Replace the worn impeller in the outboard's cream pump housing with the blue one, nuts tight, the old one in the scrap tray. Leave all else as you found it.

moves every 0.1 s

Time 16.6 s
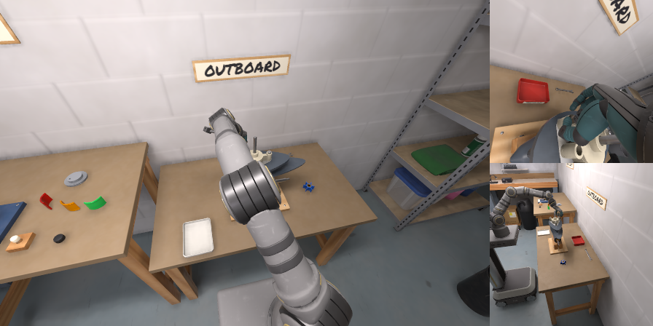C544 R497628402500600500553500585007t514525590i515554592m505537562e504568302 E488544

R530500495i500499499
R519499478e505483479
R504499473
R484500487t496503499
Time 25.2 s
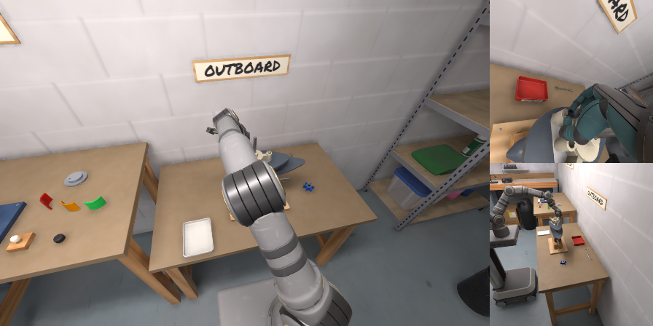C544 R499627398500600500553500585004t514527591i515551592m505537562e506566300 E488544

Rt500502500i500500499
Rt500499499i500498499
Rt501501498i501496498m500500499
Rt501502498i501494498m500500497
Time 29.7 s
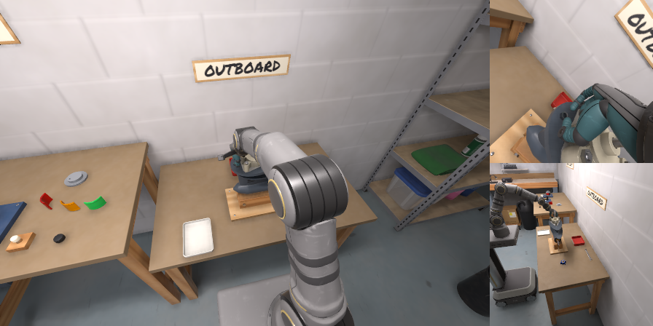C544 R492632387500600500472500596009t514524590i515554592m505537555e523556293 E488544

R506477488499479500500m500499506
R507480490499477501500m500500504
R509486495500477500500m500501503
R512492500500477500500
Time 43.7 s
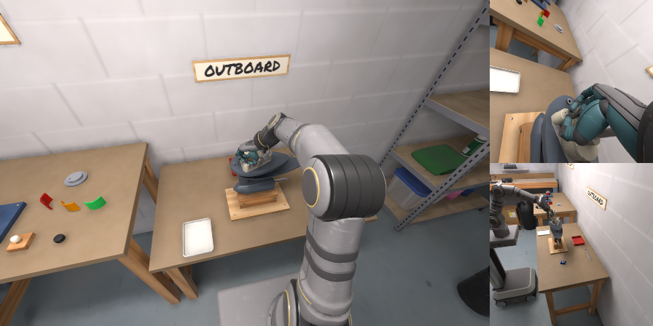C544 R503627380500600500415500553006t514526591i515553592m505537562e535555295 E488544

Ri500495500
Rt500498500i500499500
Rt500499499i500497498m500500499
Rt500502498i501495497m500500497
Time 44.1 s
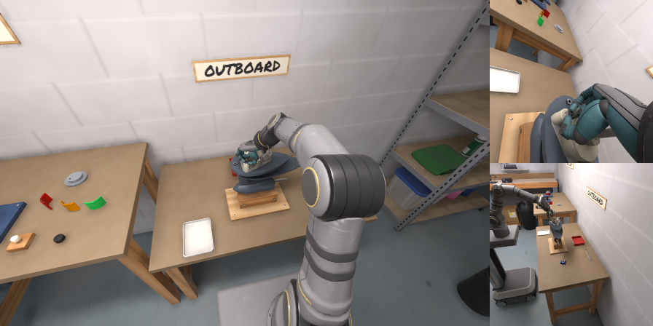C544 R503627380500600500415500553004t515527591i515551592m505537562e535555295 E488544

hold
Rt500504499i501494498m500500497
R501498500m500500497
R501496500
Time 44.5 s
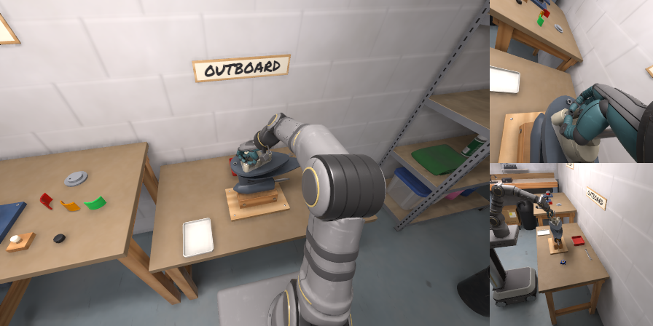C544 R503627380500600500415500553002t515528590i515549592m505537558e535555295 E488544

R502493500500501501500m500500497
R503491499500502501500
R507491498500506501500m500500497
R512493497500511500500
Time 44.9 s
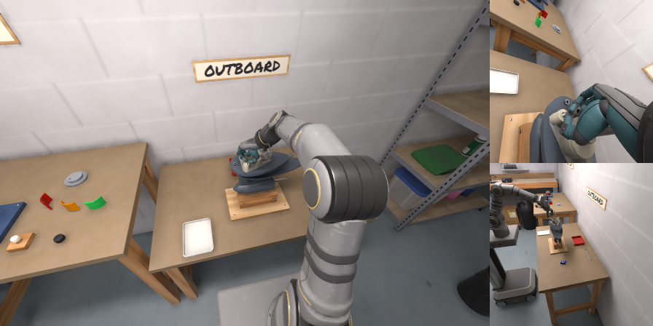C544 R504624379500600500416500555002t514528590i515549592m505537555e535555293 E488544

R517496496500517500500
R520497495500520500500t501504498m500501498
R522499495500521500500
R522499496500521500500
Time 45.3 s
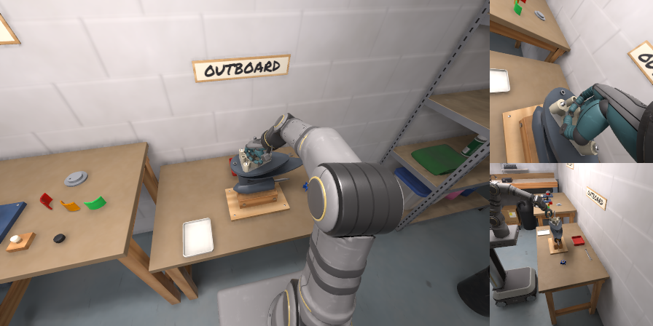C544 R510623378499600500430500572003t515528590i515549592m505537553e535552287 E488544

R525502500500522500500
R527504506500522500500
R530507512500522500500
R533509518500522500500
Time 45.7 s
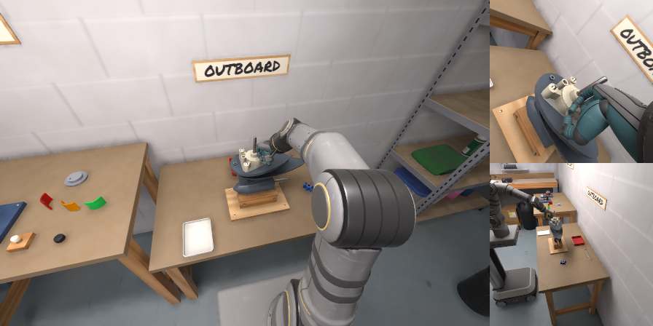C544 R519625379499600500452500588003t515528590i515549592m505538553e535552284 E488544

R533511522500520499500
R531514525500517499500
R525518527500513499500
R519521527500509500500
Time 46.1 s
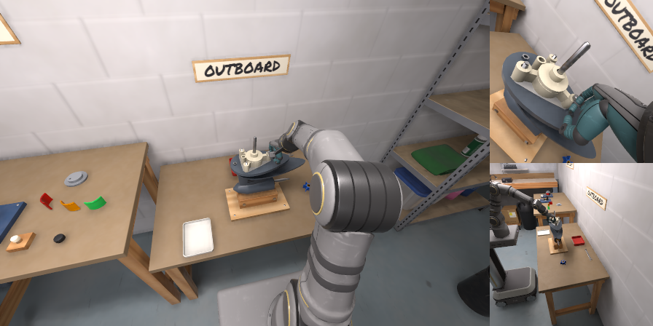C544 R530629387500600500472500596003t515528590i515549592m505538553e536554291 E488544

R512521523500506500500
R507518516
R504512508
R502508503
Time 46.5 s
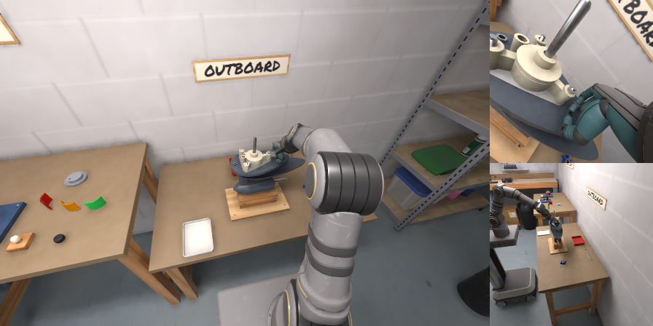C544 R533636394500600499477500597003t515527590i515549592m505538553e537557298 E488544

R501504501501500500500
hold
hold
hold
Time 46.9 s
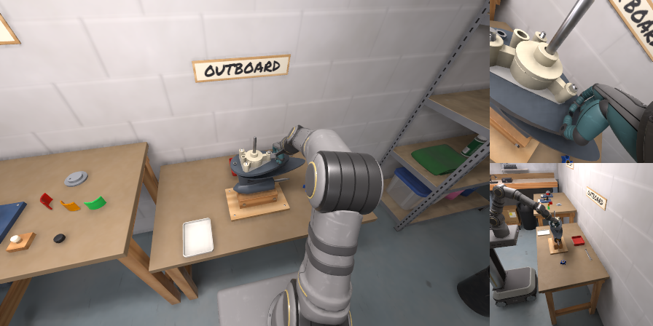C544 R533637394500600500477499597003t515527590i515548591m505538553e537557298 E488544

Rt500502499i500498499
Rt500501500i500499500
Rt500499500i500501500
Rt500498500i500502500
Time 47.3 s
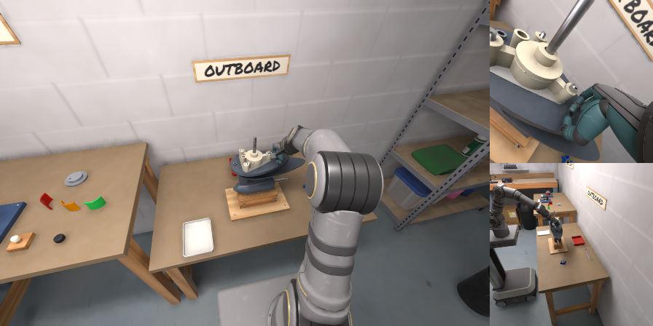C544 R533637394500600500477499597004t515526590i515549591m505538553e537557298 E488544

Rt500498500i500503500
Rt500498500
Rt500498500i499503500
Rt500498500
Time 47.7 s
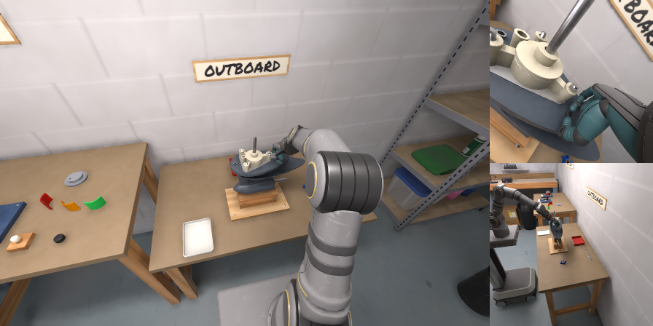C544 R533637394500600500477500597008t515524590i515552591m505538553e537557298 E488544

R500499500
R500497500
R500491501
R499484503t500502500i500501500m500499504
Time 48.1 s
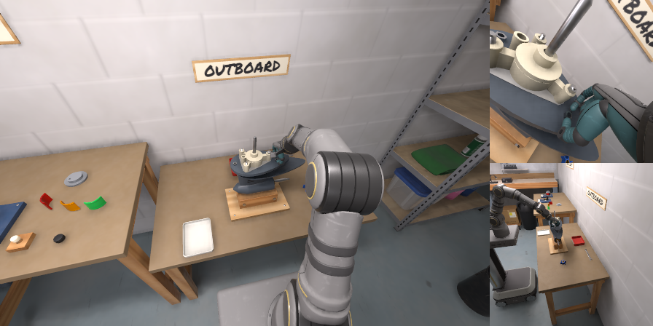C544 R533635394500600500477500597010t515523590i515553591m505538553e537557298 E488544

R497476506m500498506
R493470511m500498506
R490470514m500500505
R488477514m500501504
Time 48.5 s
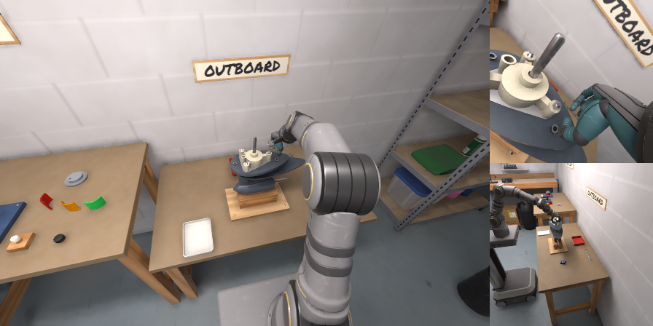C544 R531625398499600500477500597007t515525590i515554591m505536560e536557297 E488544

R490486510
R494493505
R498497502m500500501
hold
hold
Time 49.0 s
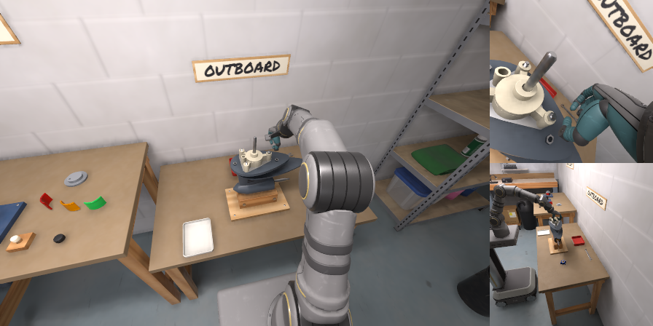C544 R528623399500600500477500597007t515525590i515554591m505536562e534557298 E488544

R500505500499500499500
R501511500
R501513501
R501511501
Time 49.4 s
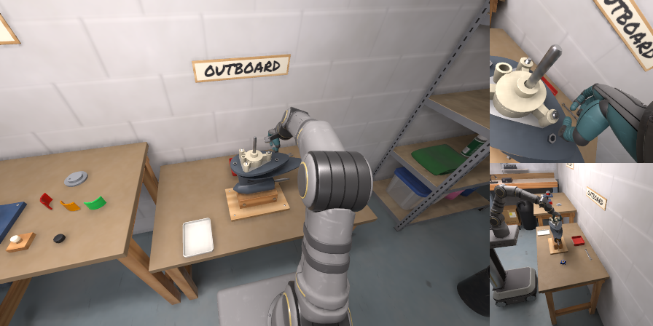C544 R529626399501600499477501597007t515525590i515554591m505536562e534558299 E488544

R500506500
R500503498
R503501487
R503500476
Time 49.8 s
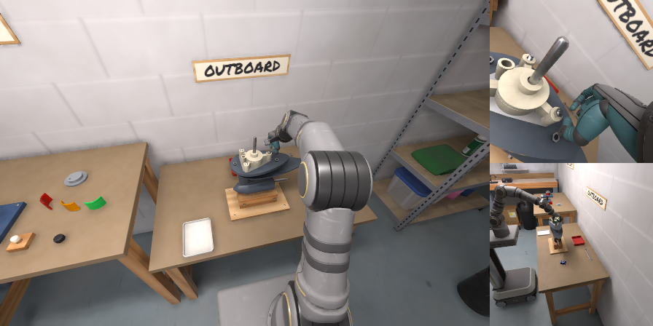C544 R529628398500600499477501597007t515525590i515554591m505536562e535557299 E488544

R490500474
R475499483
R472500504
R474502519i500498500
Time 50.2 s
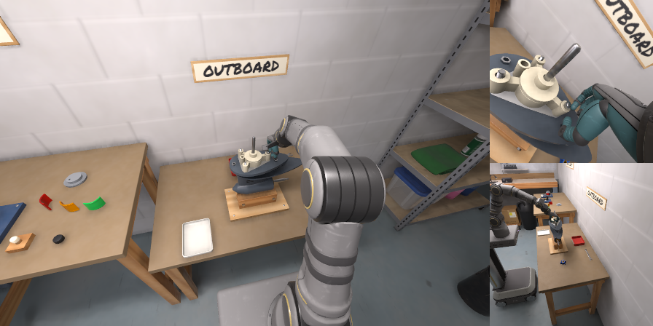C544 R526627393501600500479500598008t515525590i514556592m505536562e532555294 E488544

R488502523
R519500517
R529499497
R523500481
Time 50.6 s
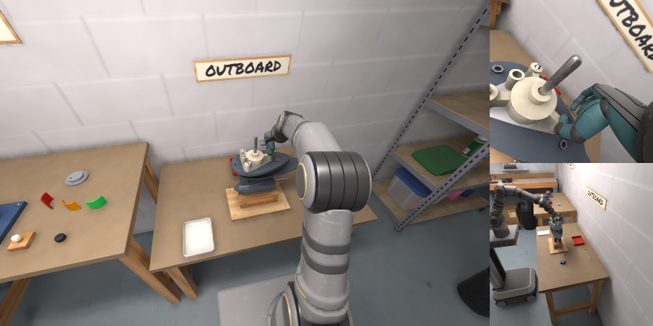C544 R526627398500600499477501597008t523525590i515554592m505536562e535557299 E488544

R505501477
R480501485t495501500
R472500504500500500500
R475501519t499500500
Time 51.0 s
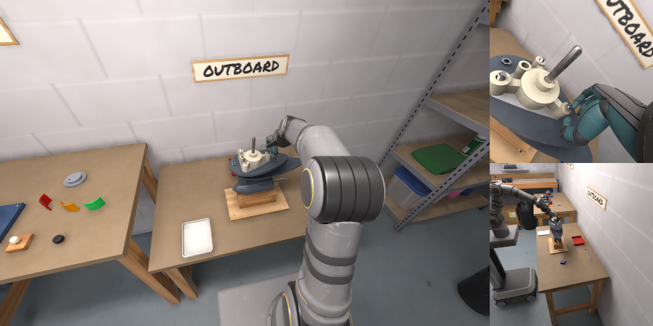C544 R524627393500600500478500597010t514525590i514559593m505536562e532555294 E488544

R499501522i501494497
R524500516t501500500i501498499
R529500497i500499500
R524500482t495501500
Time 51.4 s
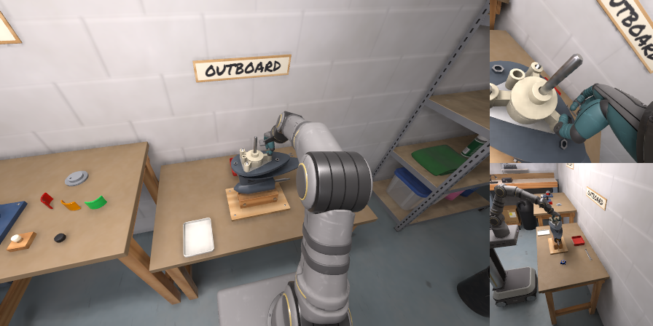C544 R526627397500600499477501597008t524525590i515553591m505536562e535557298 E488544

R505500478
R480500485t495501500
R471500503
R476501519
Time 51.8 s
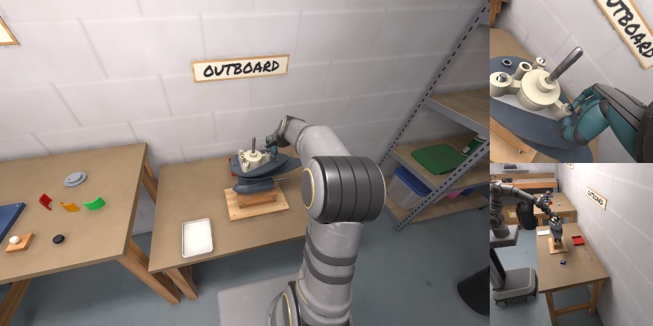C544 R523627393500600500478500597010t514525591i514558593m505536562e533555293 E488544

R501501522t501500500i501494498
R524500517i500499499
R529499497
R523499482t495503499
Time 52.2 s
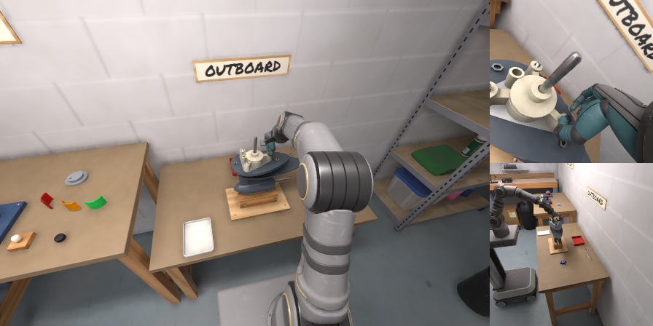C544 R527627398501600500477501597011t520521592i515553591m505536562e535557299 E488544

R500500479
R476500484
R472500503
R477501518t501500500
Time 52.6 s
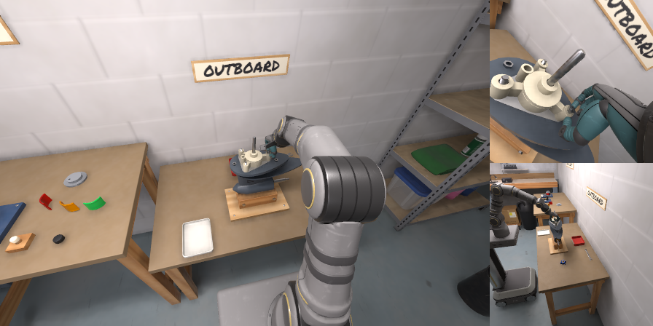C544 R523627392500600500477500597009t514525591i514558593m505536562e533555293 E488544

R503500523i501495499
R524500517
R528500497
R523499482t495503499i500501500
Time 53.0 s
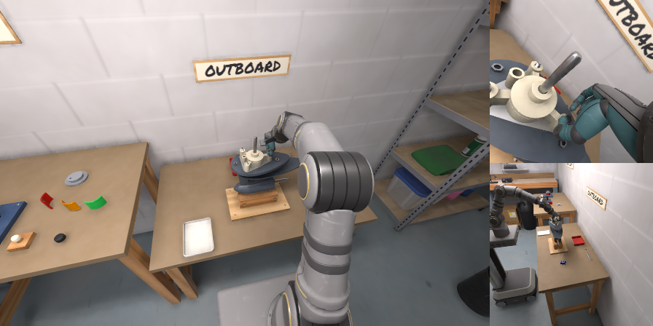C544 R527627398501600500477501597011t520521592i515553592m505536562e535557299 E488544

R500500479t494505498i500501500
R477500484t498502499
R472500503
R477501518i501495498
